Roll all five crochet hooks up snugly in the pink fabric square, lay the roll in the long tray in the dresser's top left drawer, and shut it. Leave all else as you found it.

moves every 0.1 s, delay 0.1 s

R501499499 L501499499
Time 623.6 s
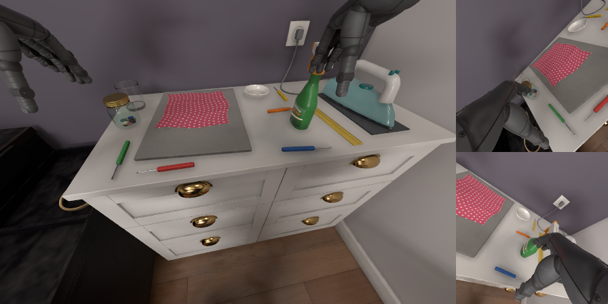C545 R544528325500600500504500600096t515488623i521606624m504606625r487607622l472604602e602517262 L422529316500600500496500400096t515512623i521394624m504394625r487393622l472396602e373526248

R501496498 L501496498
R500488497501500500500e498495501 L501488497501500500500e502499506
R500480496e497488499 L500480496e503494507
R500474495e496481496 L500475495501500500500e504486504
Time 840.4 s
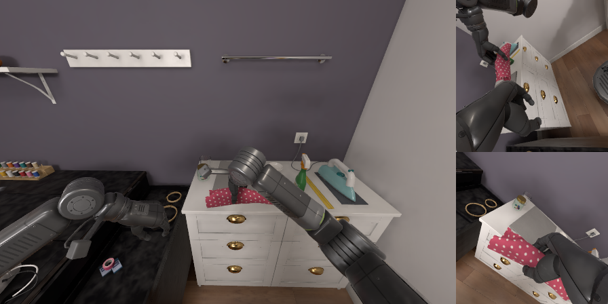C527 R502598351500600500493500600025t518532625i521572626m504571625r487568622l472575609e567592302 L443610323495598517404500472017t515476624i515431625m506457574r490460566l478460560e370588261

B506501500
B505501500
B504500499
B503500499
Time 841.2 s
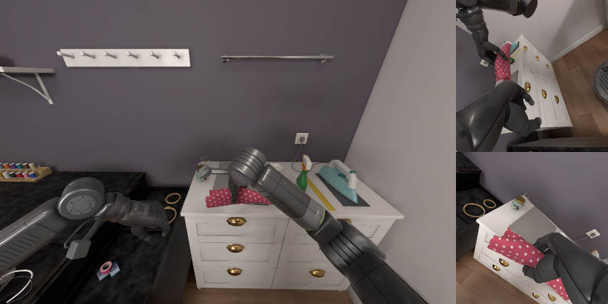C527 R502598351500600500493500600025t518532625i521572626m504571625r487568622l472575609e567592302 L443610323495598517404500472017t515476624i515431625m506457574r490460566l478460560e370588261

B505501500
B506501500
B507500499
B509501499
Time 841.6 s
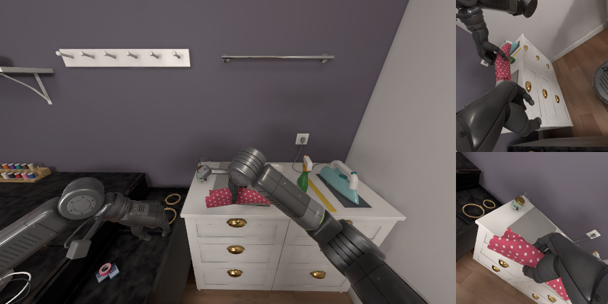C527 R502598351500600500493500600025t518532625i521572626m504571625r487568622l472575609e567592302 L443610323495599517404500472017t515476624i515431625m506457574r490460566l478460560e370588260

B509501499
B510501499
B510501499
B510501499
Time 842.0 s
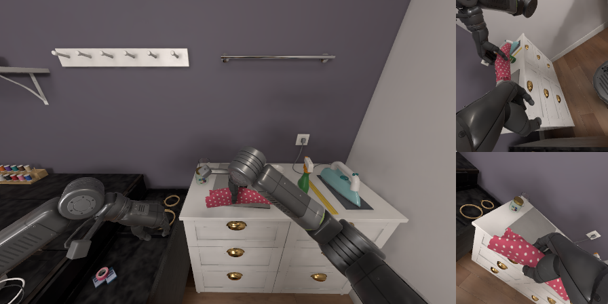C527 R502598351500600500493499600025t518532625i521572626m504571625r487568622l472575609e567592302 L443610323495598517404500472017t515476624i515431625m506457574r490460566l478460560e370588260

B510501499
B510501499
B509501499
B508501499
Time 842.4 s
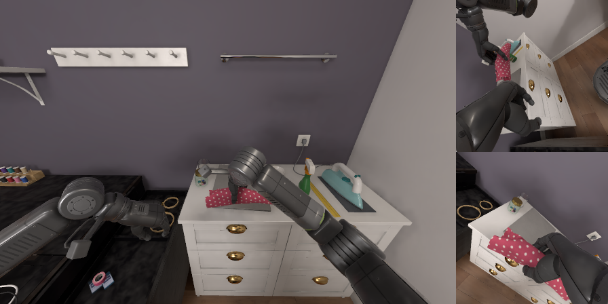C527 R502598351500600500493500600025t518532625i521572626m504571625r487568622l472575609e567592302 L443610323495599517404500472017t515476624i515431625m506457574r490460566l478460560e370588260

B507501500
B506501500
B505500500
B504500499
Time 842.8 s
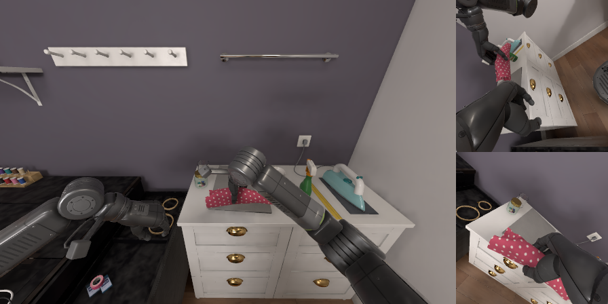C527 R502598351500600500493500600025t518532625i521572626m504571625r487568622l472575609e567592302 L443610323495599517404500472017t515476624i515431625m506457574r490460566l478460560e370588260

hold
hold
B501500500
B503501500
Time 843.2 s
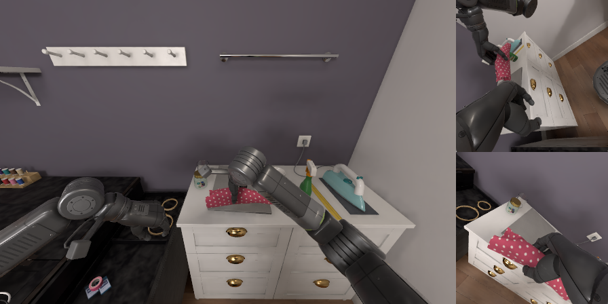C527 R502598351500600500493500600025t518532625i521572626m504571625r487568622l472575609e567592302 L443610323495599517404500472017t515476624i515431625m506457574r490460566l478460560e369588260

B504501500
B505501500
B507500499
B508500499
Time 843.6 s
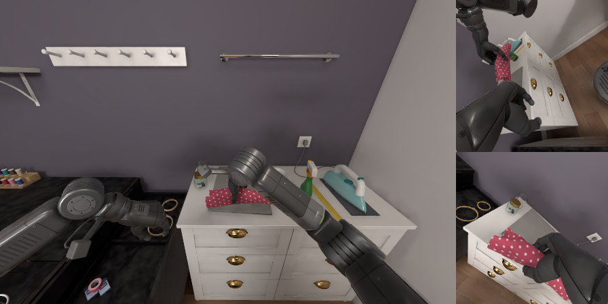C527 R502598351500600500493500600025t518532625i521572626m504571625r487568622l472575609e567592302 L443610323495598517404500472017t515476624i515431625m506457574r490460566l478460560e370588260

B509501499
B509501499
B510501499
B510501500
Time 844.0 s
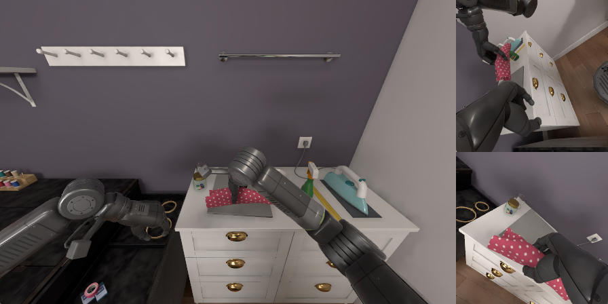C527 R502598351500600500493500600025t518532625i521572626m504571625r487568622l472575609e567592302 L443610323495598517404500472017t515476624i515431625m506457574r490460566l478460560e370588260

B510502499
B510501499
B510501499
B509501499
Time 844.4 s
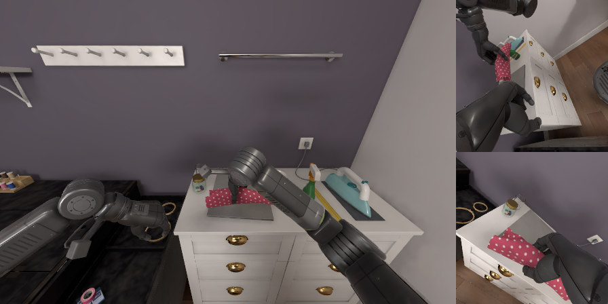C527 R502598351500600500493500600025t518532625i521572626m504571625r487568622l472575609e567592302 L443610323495599517404500472017t515476624i515431625m506457574r490460566l478460560e370588260

B508501499
B507501500
B506501500
B505500499
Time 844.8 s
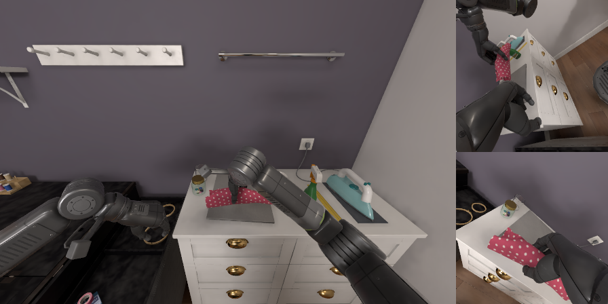C527 R502598351500600500493500600025t518532625i521572626m504571625r487568622l472575609e567592302 L443610323495599517404500472017t515476624i515431625m506457574r490460566l478460560e370588260

B504500499
hold
hold
B501500500
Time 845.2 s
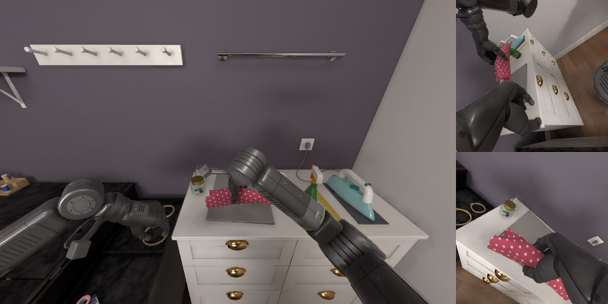C527 R502598351500600500493500600025t518532625i521572626m504571625r487568622l472575609e567592302 L443610323495599517404500472017t515476624i515431625m506457574r490460566l478460560e369588260

B503500500
B504501500
B505501500
B506501499
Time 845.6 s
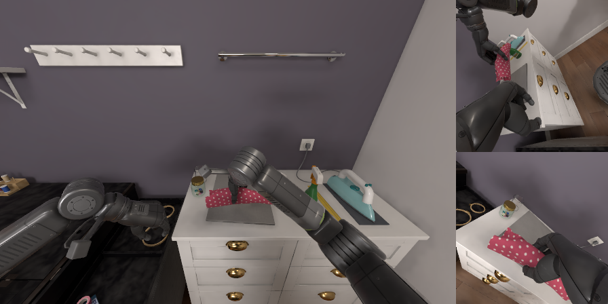C527 R502598351500600500493499600025t518532625i521572626m504571625r487568622l472575609e567592302 L443610323495598517404500472017t515476624i515431625m506457574r490460566l478460560e369588261

B508501499
B509501499
B509501499
B509501499
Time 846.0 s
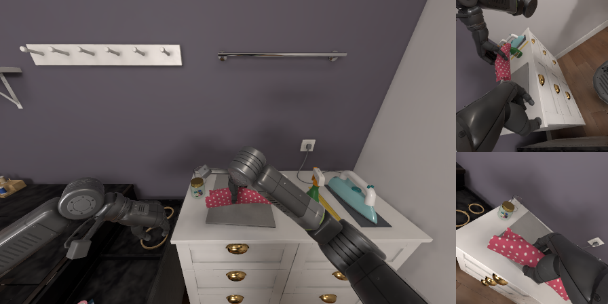C527 R502598351500600500493500600025t518532625i521572626m504571625r487568622l472575609e567592302 L443610323495598517404500472017t515476624i515431625m506457574r490460566l478460560e370588260

B510501499
B510501499
B510501499
B510501500
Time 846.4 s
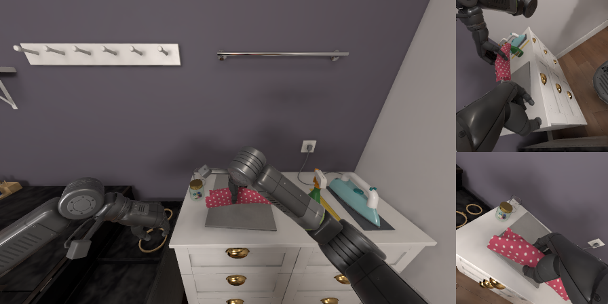C527 R502598351500600500493500600025t518532625i521572626m504571625r487568622l472575609e567592302 L443610323495598517404500472017t515476624i515431625m506457574r490460566l478460560e370588260

B509501500
B508501499
B508501499
B507500499
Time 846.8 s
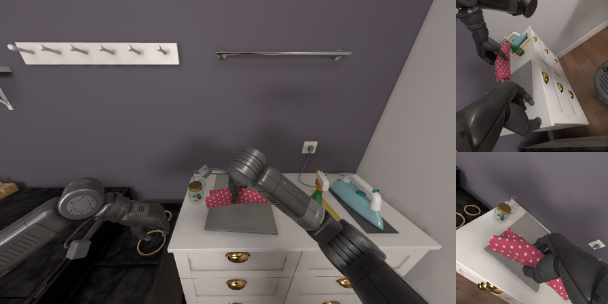C527 R502598351500600500493500600025t518532625i521572626m504571625r487568622l472575609e567592302 L443610323495599517404500472017t515476624i515431625m506457574r490460566l478460560e370588260

B505500500
B504500500
hold
hold
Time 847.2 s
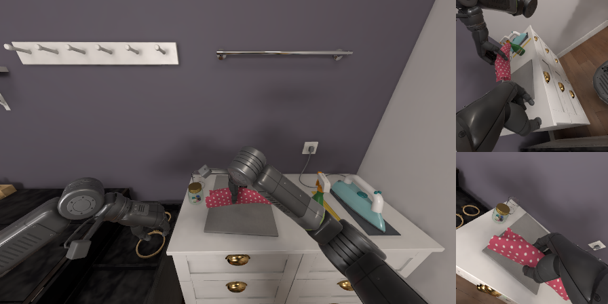C527 R502598351500600500493500600025t518532625i521572626m504571625r487568622l472575609e567592302 L443610323495599517404500472017t515476624i515431625m506457574r490460566l478460560e369588260

B501501500
B502501499
B503500499
B505500500
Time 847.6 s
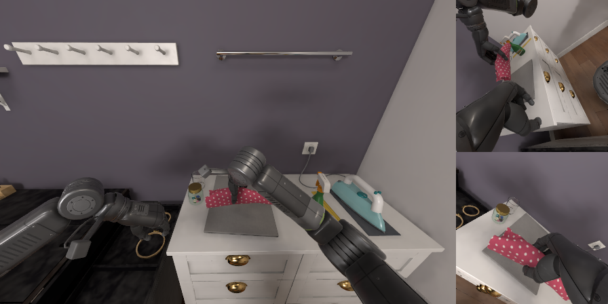C527 R502598351500600501493499600025t518532625i521572626m504571625r487568622l472575609e567592303 L443610323495598517404500472017t515476624i515431625m506457574r490460566l478460560e370588261

B506501500
B507501499
B508501499
B509501499
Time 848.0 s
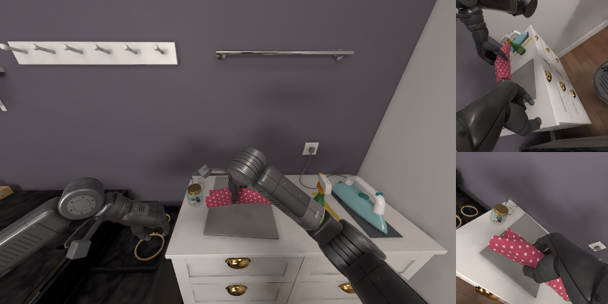C527 R502598351500600500493500600025t518532625i521572626m504571625r487568622l472575609e567592302 L443610323495598517404500472017t515476624i515431625m506457574r490460566l478460560e370588260

B510501499
B510501499
B510501499
B510501499
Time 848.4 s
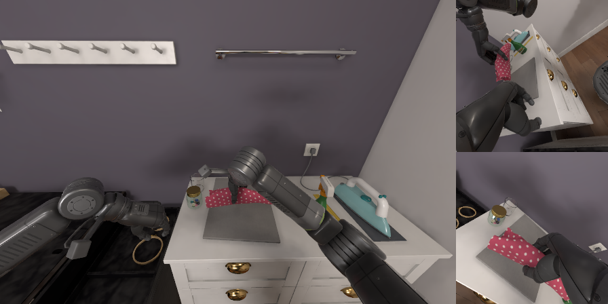C527 R502598351500600500493500600025t518532625i521572626m504571625r487568622l472575609e567592302 L443610323495599517404500472017t515476624i515431625m506457574r490460566l478460560e370588260

B510501499
B510501499
B509501499
B508501500
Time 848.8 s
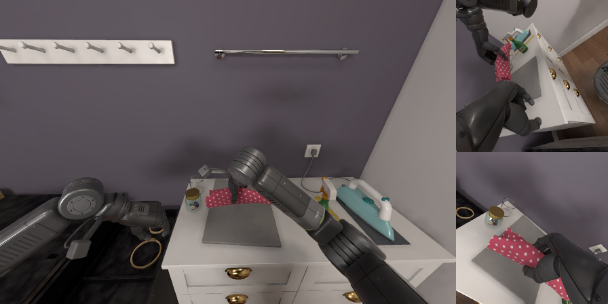C527 R502598351500600500493500600025t518532625i521572626m504571625r487568622l472575609e567592302 L443610323495598517404500472017t515476624i515431625m506457574r490460566l478460560e370588260

B507501500
B506501500
B505501499
B504500499
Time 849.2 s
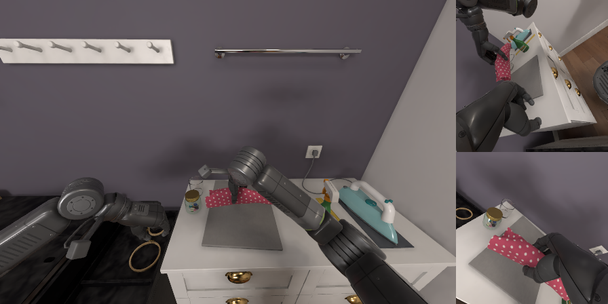C527 R502598351500600500493500600025t518532625i521572626m504571625r487568622l472575609e567592302 L443610323495599517404500472017t515476624i515431625m506457574r490460566l478460560e370588260

hold
hold
B501500500
B502500500
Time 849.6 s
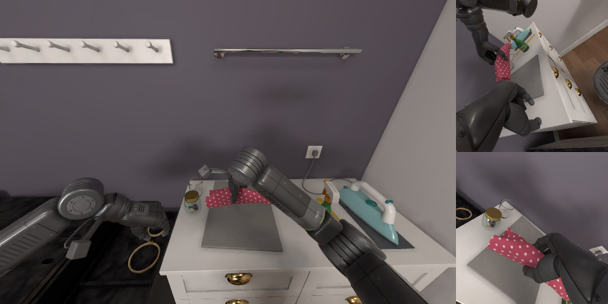C527 R502598351500600500493500600025t518532625i521572626m504571625r487568622l472575609e567592302 L443610323495599517404500472017t515476624i515431625m506457574r490460566l478460560e369588261

B504501500
B506501500
B507501499
B507501499
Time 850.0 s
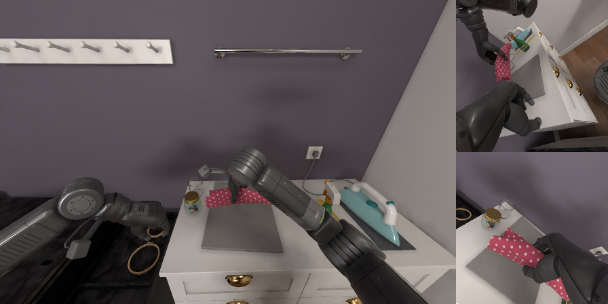C527 R502598351500600501493499600025t518532625i521572626m504571625r487568622l472575609e567592302 L443610323495598517404500472017t515476624i515431625m506457574r490460566l478460560e370588261

B508501499
B509501499
B510501499
B510501499
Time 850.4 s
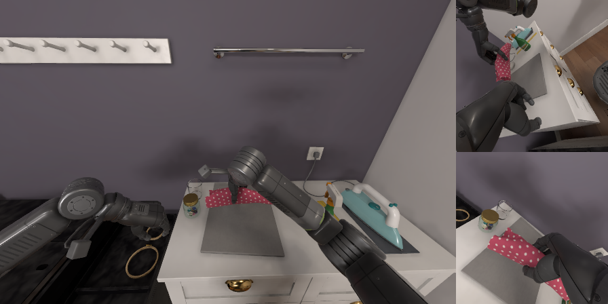C527 R502598351500600501493499600025t518532625i521572626m504571625r487568622l472575609e567592302 L443610323495598517404500472017t515476624i515431625m506457574r490460566l478460560e370588260

B510501499
B510501499
B510501500
B509501500
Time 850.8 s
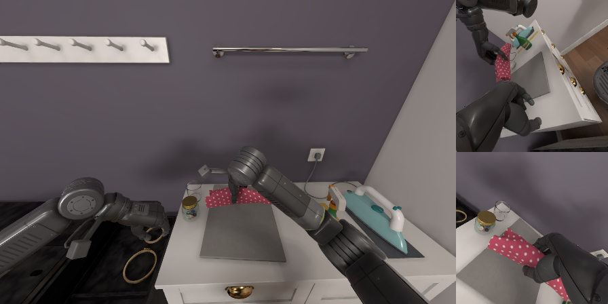C527 R502598351500600500493500600025t518532625i521572626m504571625r487568622l472575609e567592302 L443610323495599517404500472017t515476624i515431625m506457574r490460566l478460560e370588260

B508501499
B507501499
B507501499
B505500500
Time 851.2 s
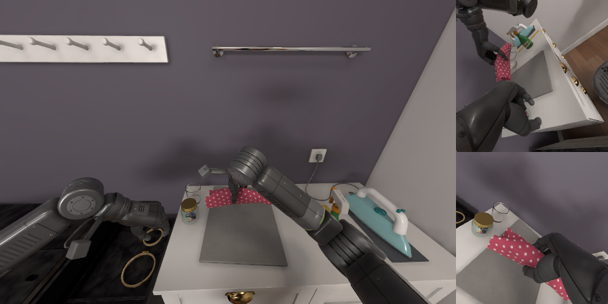C527 R502598351500600500493500600025t518532625i521572626m504571625r487568622l472575609e567592302 L443610323495599517404500472017t515476624i515431625m506457574r490460566l478460560e370588260

B504500500
hold
hold
B501500500
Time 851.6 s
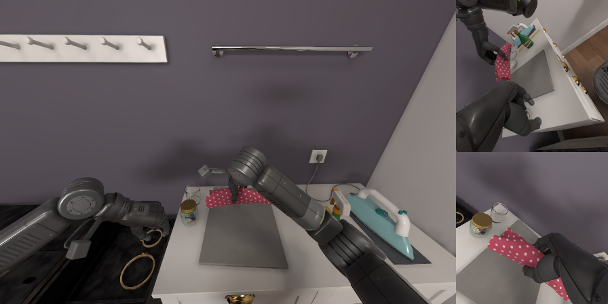C527 R502598351500600500493500600025t518532625i521572626m504571625r487568622l472575609e567592302 L443610323495599517404500472017t515476624i515431625m506457574r490460566l478460560e369588260

B503500499
B505501499
B506501499
B507501500
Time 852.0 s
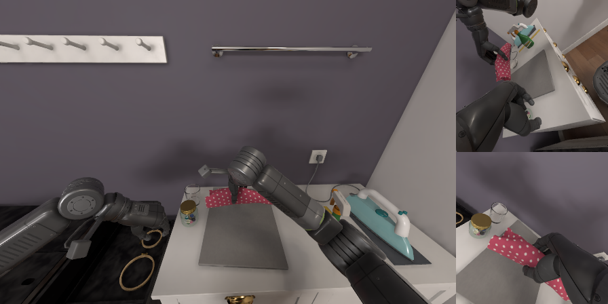C527 R502598351500600501493499600025t518532625i521572626m504571625r487568622l472575609e567592302 L443610323495598517404500472017t515476624i515431625m506457574r490460566l478460560e369588261

B509501500
B510501499
B510501499
B509501499
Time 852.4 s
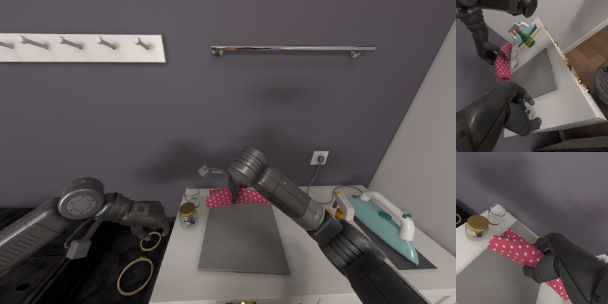C527 R502598351500600501493499600025t518532625i521572626m504571625r487568622l472575609e567592303 L443610323495598517404500472017t515476624i515431625m506457574r490460566l478460560e370588261

B509501499
B509501499
B509501499
B508501499
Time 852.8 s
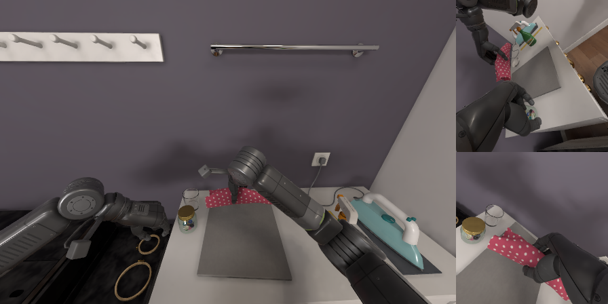C527 R502598351500600500493500600025t518532625i521572626m504571625r487568622l472575609e567592302 L443610323495598517404500472017t515476624i515431625m506457574r490460566l478460560e370588261

B506500500
B505500500
hold
hold
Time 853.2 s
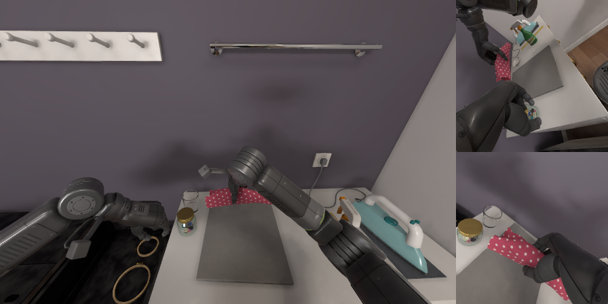C527 R502598351500600500493500600025t518532625i521572626m504571625r487568622l472575609e567592302 L443610323495599517404500472017t515476624i515431625m506457574r490460566l478460560e370588260

hold
hold
hold
hold
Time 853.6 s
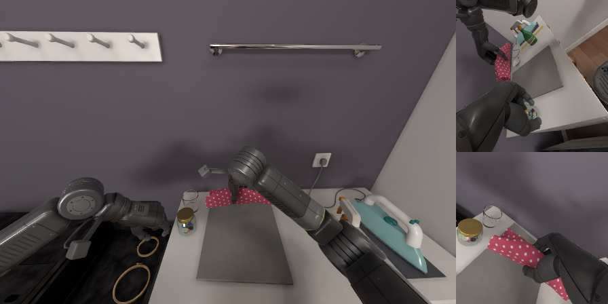C527 R502598351500600501493499600025t518532625i521572626m504571625r487568622l472575609e567592303 L443610323495598517404500472017t515476624i515431625m506457574r490460566l478460560e370588261

R501513503e507499499
R501527506500501500500e510503497
R502536508500502500500e507511494
R501539509500502500500
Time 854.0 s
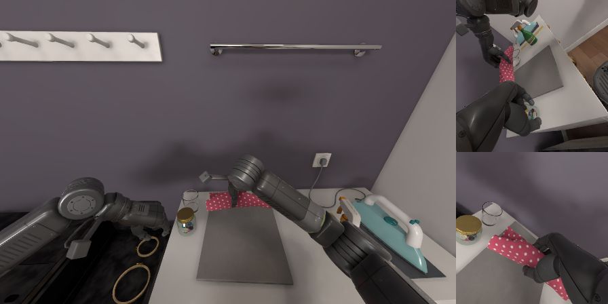C527 R502606353500600500494500600025t518532625i521572626m504571625r487568622l472575609e569592302 L443610323495598517404500472017t515476624i515431625m506457574r490460566l478460560e370588261

R500541510500502500500
R500540509500502500500
R500533505
R500528500501501500500
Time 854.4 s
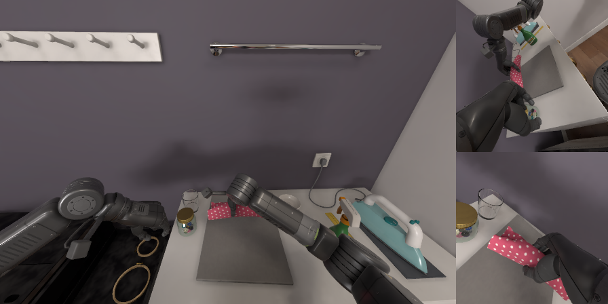C527 R502624357500600500497500600025t518532625i521572626m504571625r487568622l472575609e570600298 L443610323495598517404500472017t515476624i515431625m506457574r490460566l478460560e370588261

R501521494
R501517490
R501515488
R501514488
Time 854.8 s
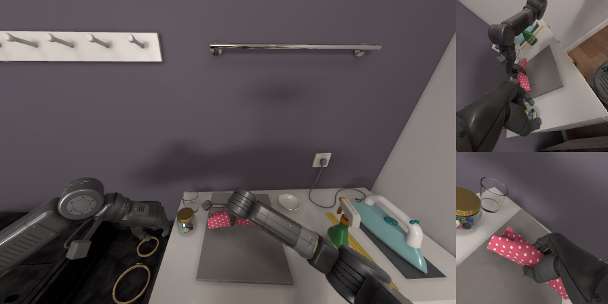C527 R502633355500600500498500600025t518532625i521572626m504571625r487568622l472575609e570605295 L443610323495598517404500472017t515476624i515431625m506457574r490460566l478460560e370588261

R501514489
R501514490
R501513492
R500509495
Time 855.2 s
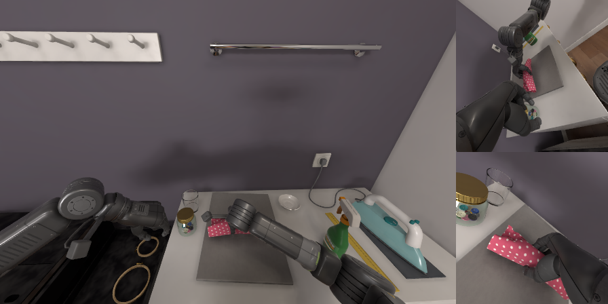C527 R502640351500600501498499600025t518532625i521572626m504571625r487568622l472575609e572610292 L443610323495598517404500472017t515476624i515431625m506457574r490460566l478460560e370588261

R500504498
R501500499
R501499499
hold
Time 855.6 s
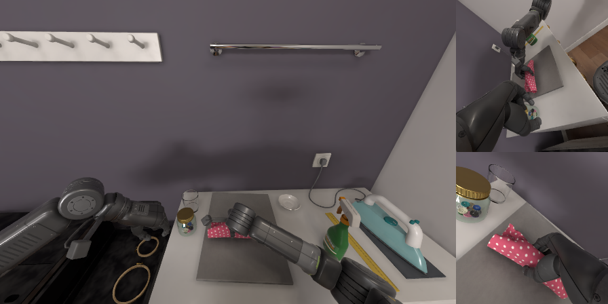C527 R502642350500600501498499600025t518532625i521572626m504571625r487568622l472575609e572611291 L443610323495598517404500472017t515476624i515431625m506457574r490460566l478460560e370588261

hold
hold
hold
R502498500
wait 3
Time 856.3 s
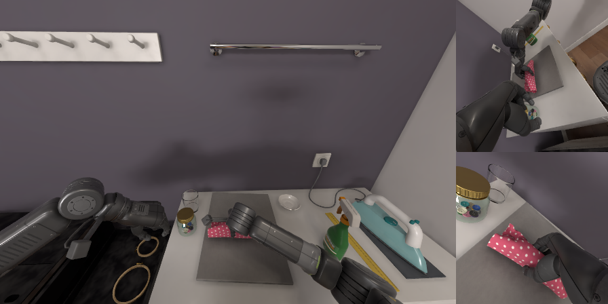C527 R502642350500600500498500600025t518532625i521572626m504571625r487568622l472575609e572611291 L443610323495598517404500472017t515476624i515431625m506457574r490460566l478460560e370588261

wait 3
R501500499
R500502499
R500504499499501501500
R500505499
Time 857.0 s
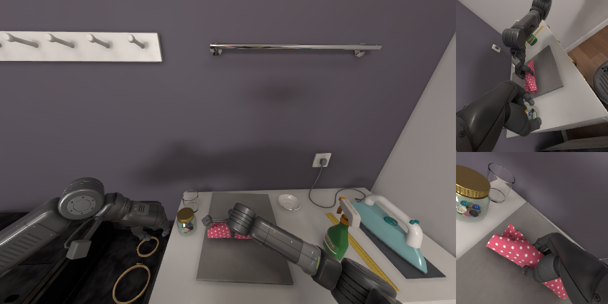C527 R502643351500600500498500600025t518532625i521572626m504571625r487568622l472575609e572611291 L443610323495598517404500472017t515476624i515431625m506457574r490460566l478460560e370588261

R501505499
R501505499
R501504499
R501504499
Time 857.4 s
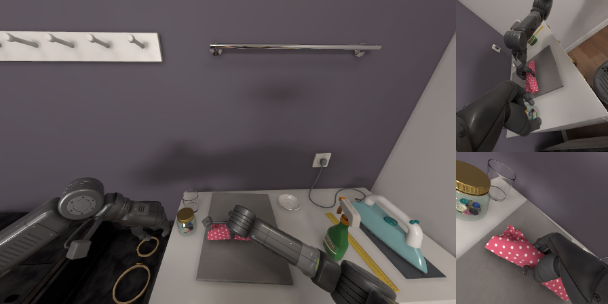C527 R502645351500600500499500600024t518532625i521572625m504571625r487568622l472575609e572612290 L443610323495598517404500472017t515476624i515431625m506457574r490460566l478460560e370588261

R500503499
hold
hold
R501499499
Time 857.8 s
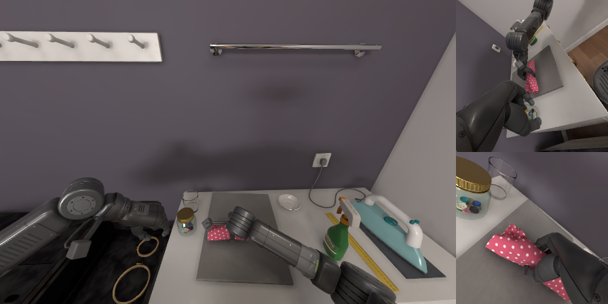C527 R502647350499600500499500600024t518532625i521572625m504571625r487568622l472575609e572613289 L443610323495598517404500472017t515476624i515431625m506457574r490460566l478460560e370588261

hold
hold
Rt499495499
Rt498488501
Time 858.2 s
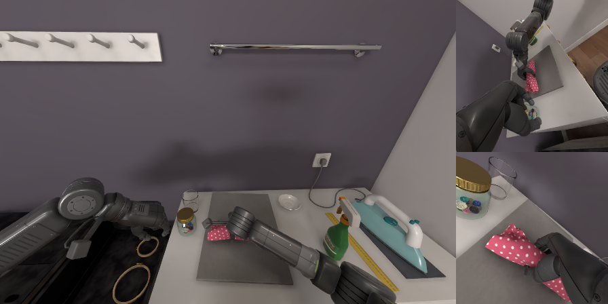C527 R502647350499600500499500600024t518532625i521572625m504571625r487568622l472575609e572613289 L443610323495598517404500472017t515476624i515431625m506457574r490460566l478460560e370588261

Rt498488501
Rt498488501
Rt499488500
Rt499488499
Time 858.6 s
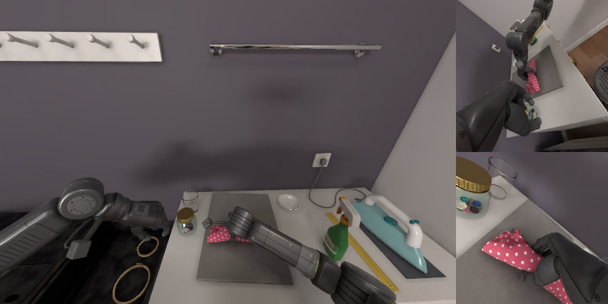C527 R502647350499600500499500600039t516518626i521572625m504571625r487568622l472575609e572613289 L443610323495598517404500472017t515476624i515431625m506457574r490460566l478460560e370588261

Rt499489499
Rt499491499
hold
hold
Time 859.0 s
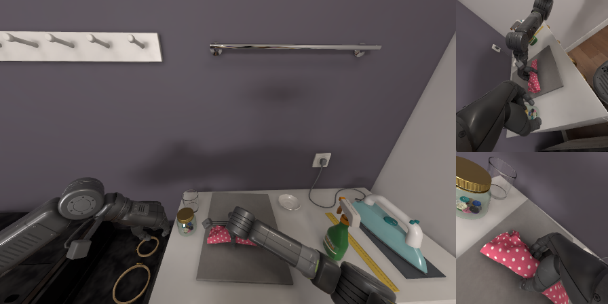C527 R502647350499600500499500600052t515504625i521572625m504571625r487568622l472575609e572613289 L443610323495598517404500472017t515476624i515431625m506457574r490460566l478460560e370588261

hold
hold
hold
hold
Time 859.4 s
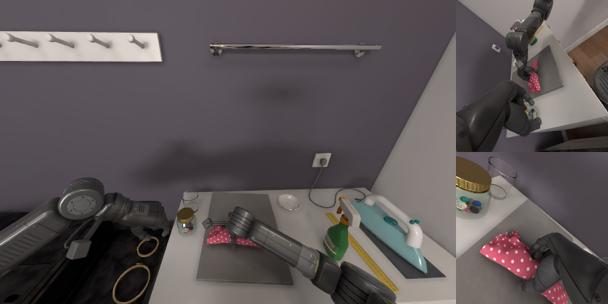C527 R502647350499600500499500600054t514503625i521572625m504571625r487568622l472575609e572613289 L443610323495598517404500472017t515476624i515431625m506457574r490460566l478460560e370588261

R501499500t501507500i500512500m500513500r500516500l501509500
R501498501t501501500i500518500m500518500r501518501l501514500
R501497501t500494500i500521500m500520500r501523500l500516498
R501495501t500490500i500514500m500514500r500516499l500510497
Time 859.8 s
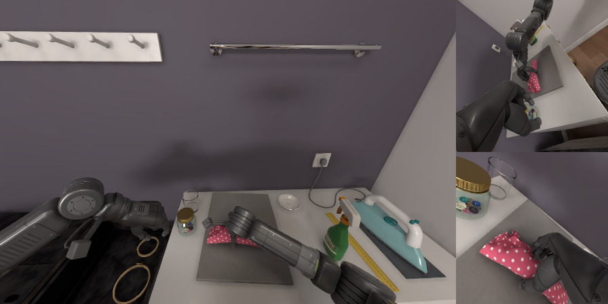C527 R502646351499600500499500600066t515505625i521586626m504586625r488584623l473587610e572613290 L443610323495598517404500472017t515476624i515431625m506457574r490460566l478460560e370588261

R501487501l500508497
R501478501t500498500
R501472500500499500500t500501500l499505498
R502472499500497500500
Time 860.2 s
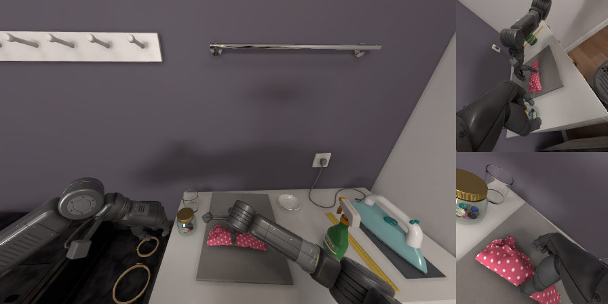C527 R502640352499600500499500600085t515496625i521596626m504596625r487597621l473597606e572611291 L443610323495598517404500472017t515476624i515431625m506457574r490460566l478460560e370588261

R506477498499493499500
R510482498498488499500
R513486497497484499500
R514489496497483499500
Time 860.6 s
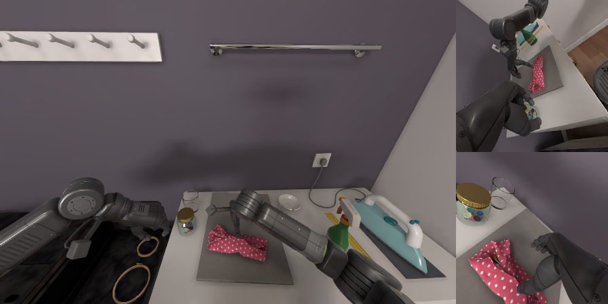C527 R505631351501600498485502599084t515497625i521596626m504596625r487597621l472597606e575607293 L443610323495599517404500472017t515476624i515431625m506457574r490460566l478460560e370588261

R514491496498483499500
R514491497498482499500
R513491496497482499500
R513490496497483499500
